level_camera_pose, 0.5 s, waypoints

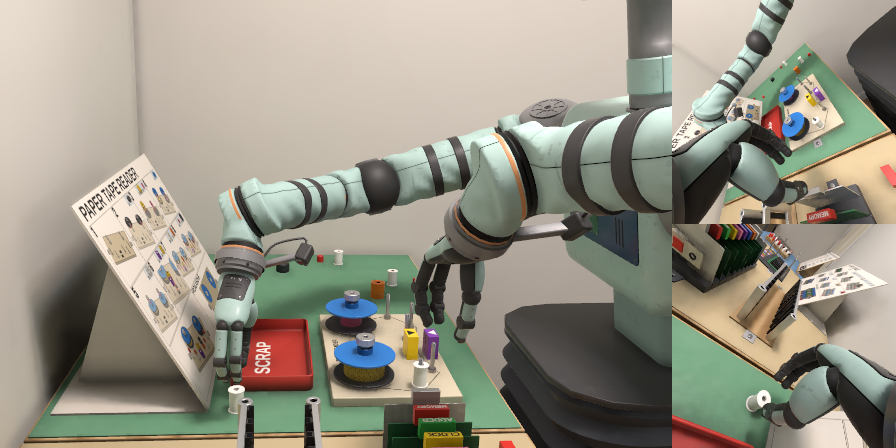R -112 378 751, 0 100 0, -18 0 -98, 28, tips 13 19 104, 20 60 105, 6 60 105. L 125 266 643, 0 100 0, 42 0 -91, 33, tips 13 -17 104, 18 -62 105, 3 -62 105. Base. Camera 438, 1 25 97, 100 -3 0
R472594438500600500482500402028t500500500i500500500m500500500 L531567411500600500542500409033t500500500i500500500m500500500 B500500500

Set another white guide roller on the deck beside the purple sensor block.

R472604438500600500483500402021t500505500i500496500m500495500
